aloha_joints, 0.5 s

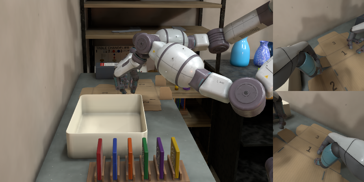R joints 64 33 -44 72 59 -64 13, 843 -205 25, -18 20 -96, 96 25 -12, 8, tips 22 38 153, 24 77 154, 8 54 93. L joints 58 15 -37 85 26 -81 44, 811 7 68, -12 -25 -96, -99 -5 13, 8, tips 22 -38 153, 23 -77 155, 8 -55 93. Torso joints 526. Base. Camera 650 1312 504, 9 -94 -32, -100 -10 1
[1.015, 0.255, -0.649, 1.485, 0.462, -1.411, 0.775, 0.07, 0.022, -0.038, 0.153, 0.023, -0.077, 0.155, 0.008, -0.055, 0.093, 1.112, 0.574, -0.772, 1.264, 1.027, -1.111, 0.221, 0.06, 0.022, 0.038, 0.153, 0.024, 0.077, 0.154, 0.008, 0.054, 0.093, 0.526, 0.000, 0.000, 0.000]

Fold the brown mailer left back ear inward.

[1.053, 0.152, -0.686, 1.379, 0.414, -1.382, 0.798, 0.09, 0.022, -0.038, 0.154, 0.023, -0.082, 0.156, 0.008, -0.055, 0.093, 1.119, 0.563, -0.776, 1.242, 1.031, -1.114, 0.211, 0.11, 0.021, 0.038, 0.154, 0.022, 0.087, 0.156, 0.008, 0.055, 0.093, 0.524, 0.000, 0.000, -0.002]
